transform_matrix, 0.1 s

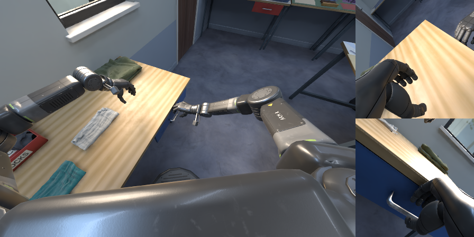R 524 -56 738, 22 36 -91, 48 77 42, 31, tips 15 24 124, 21 70 126, 4 70 125, -12 71 122, -28 73 110. L 532 214 932, 0 0 -100, -81 58 0, 52, tips 15 -13 124, 21 -80 125, 4 -80 126, -13 -81 121, -28 -82 110. Base. Head -6 58. Camera 66 -6 1425, 52 -6 -85, -10 -99 0
right matrix: -0.849 0.480 0.219 0.524 0.528 0.769 0.361 -0.056 0.005 0.422 -0.906 0.738; gripper: 0.031; thumb: 0.015 0.024 0.124; index: 0.021 0.070 0.126; middle: 0.004 0.070 0.125; ring: -0.012 0.071 0.122; little: -0.028 0.073 0.110
left matrix: -0.581 -0.814 0.003 0.532 -0.814 0.581 -0.004 0.214 0.001 -0.005 -1.000 0.932; gripper: 0.052; thumb: 0.015 -0.013 0.124; index: 0.021 -0.080 0.125; middle: 0.004 -0.080 0.126; ring: -0.013 -0.081 0.121; little: -0.028 -0.082 0.110
base: 0.000 0.000 0.000
head: -0.105 1.007

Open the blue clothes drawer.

right matrix: -0.849 0.481 0.220 0.527 0.528 0.769 0.360 -0.052 0.004 0.422 -0.907 0.728; thumb: 0.015 0.024 0.125
left matrix: -0.581 -0.814 0.004 0.532 -0.814 0.581 -0.003 0.213 0.000 -0.005 -1.000 0.932; ring: -0.013 -0.080 0.121
base: 0.000 0.000 -0.001
head: -0.103 1.005
